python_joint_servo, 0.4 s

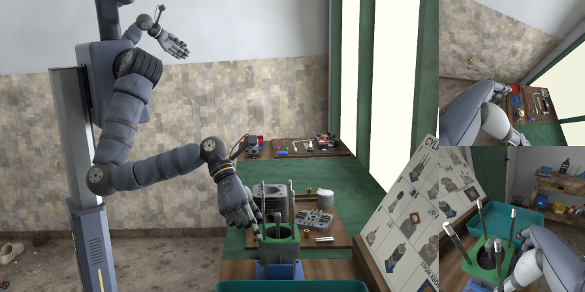R joints -33 13 51 123 -4 -80 100, 190 -631 146, 41 -28 -87, -56 -83 0, 72, tips 15 -12 123, 15 106 124, 6 44 74, -10 40 66, -21 39 59. L joints 42 80 1 125 73 -91 122, 479 370 555, 64 -54 -54, -44 -84 32, 96, tips 15 12 123, 21 -106 124, 4 -106 125, -13 -107 122, -28 -104 102. Torso joints 862. Base. Camera -273 -1347 576, 45 86 -26, 88 -48 -7
right.servo_j([-0.578, 0.221, 0.884, 2.151, -0.077, -1.398, 1.738])
right.gripper.move(0.072)
right.move_thumb(0.015, -0.012, 0.123)
right.move_index(0.015, 0.106, 0.124)
right.move_middle(0.006, 0.044, 0.074)
right.move_ring(-0.010, 0.040, 0.066)
right.move_little(-0.021, 0.039, 0.059)
left.servo_j([0.729, 1.392, 0.015, 2.189, 1.282, -1.592, 2.137])
left.gripper.move(0.096)
left.move_thumb(0.015, 0.012, 0.123)
left.move_index(0.021, -0.106, 0.124)
left.move_middle(0.004, -0.106, 0.125)
left.move_ring(-0.013, -0.107, 0.122)
left.move_little(-0.028, -0.104, 0.102)
torso.move(0.862)
base.move(0.000, 0.000, 0.000)

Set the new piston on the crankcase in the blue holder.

right.servo_j([-0.736, 0.212, 0.958, 2.328, 0.037, -1.475, 1.778])
right.move_middle(0.006, 0.043, 0.073)
left.servo_j([0.725, 1.392, 0.015, 2.190, 1.279, -1.589, 2.138])
torso.move(0.863)
